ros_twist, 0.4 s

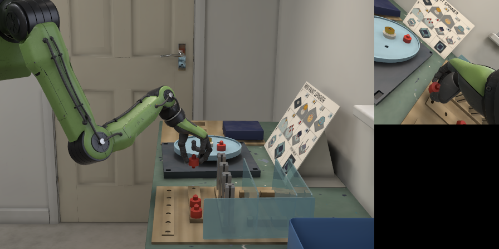R 495 -333 103, 0 0 -100, 80 -60 0, 26, tips 14 26 124, 24 66 126, 6 68 125, -10 42 59. Base. Camera -652 -1314 627, 72 64 -27, 66 -75 1

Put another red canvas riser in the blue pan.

twist: {linear: {x: 0.168, y: 0.138, z: 0.042}, angular: {x: -0.01, y: 0.00, z: 0.58}}
gripper: {position: 0.011}
thumb: {thumb_x: 0.000, thumb_y: 0.000, thumb_z: 0.000}
index: {index_x: 0.000, index_y: 0.000, index_z: 0.000}
middle: {middle_x: 0.000, middle_y: 0.000, middle_z: 0.000}
ring: {ring_x: 0.000, ring_y: 0.000, ring_z: 0.000}
cmd_vel: {linear: {x: 0.000, y: 0.000}, angular: {z: 0.000}}
